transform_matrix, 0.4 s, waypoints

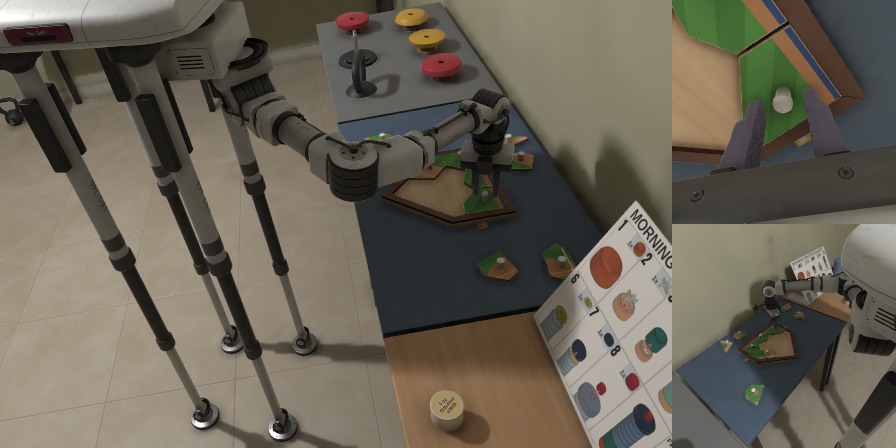R 753 26 53, -1 0 -100, 99 -16 -1, 34. Base. Camera 717 -1081 929, -22 73 -65, 97 18 -14
matrix: 0.161 0.987 -0.007 0.753 0.987 -0.161 0.003 0.026 0.002 -0.007 -1.000 0.053; gripper: 0.034
base: 0.000 0.000 0.000

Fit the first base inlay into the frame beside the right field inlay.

matrix: 0.179 0.984 0.002 0.847 0.984 -0.179 0.001 -0.095 0.001 0.002 -1.000 0.070
